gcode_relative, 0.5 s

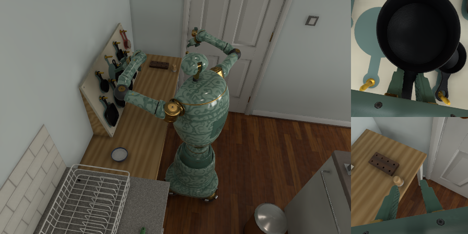R 512 -510 1091, 63 -19 -75, -28 -96 1, 38. L 615 197 1166, 68 43 -59, -53 85 2, 20. Base. Camera -561 1032 2218, 41 -54 -73, -76 -64 4

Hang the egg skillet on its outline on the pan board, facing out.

T2 G91 G1 X14.8 Y-2.9 Z12.1 A1.3 B-1.8 C-0.4 S9.4
